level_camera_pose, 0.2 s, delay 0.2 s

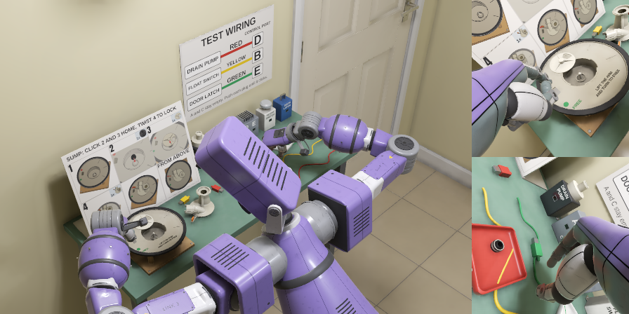R 106 1284 1583, -5 94 34, -98 -12 18, 16, tips 15 25 125, 15 68 125, 7 44 74, -10 40 66. L -304 1223 1108, 19 98 -1, 31 -7 -95, 0, tips 32 -78 94, 29 -110 121, 5 -40 64, -10 -37 58. Base. Camera 1337, -1 63 77, 100 1 0
R527821646495594534402488518016t500500500i500500500m500500500r500500500 L424806527519598499531493405000t500500500i500500500m500500500r500500500 B500500500

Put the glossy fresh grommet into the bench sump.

R529821654500596527412487545016i500499500 Lr500500501
